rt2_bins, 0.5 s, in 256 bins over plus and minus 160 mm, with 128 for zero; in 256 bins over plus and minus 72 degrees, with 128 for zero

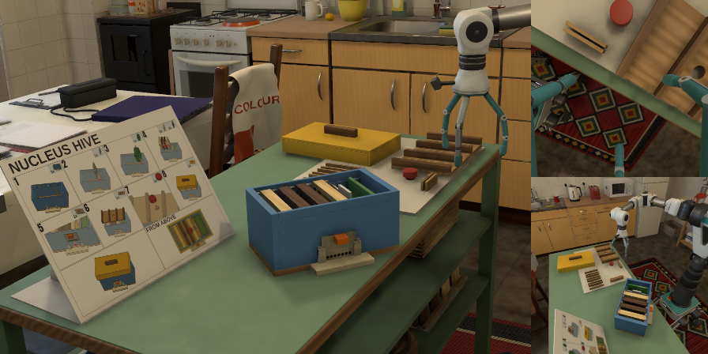R 427 -409 71, 0 0 -100, -6 -100 0, 145, tips 0 -79 200, 68 39 200, -69 39 200. Base. Camera 29 1274 631, 47 -82 -34, -88 -48 -5

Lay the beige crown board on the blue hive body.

0 128 126 127 128 128 128 43 128 128 128 128 128 128 128 128 128 180 65 128
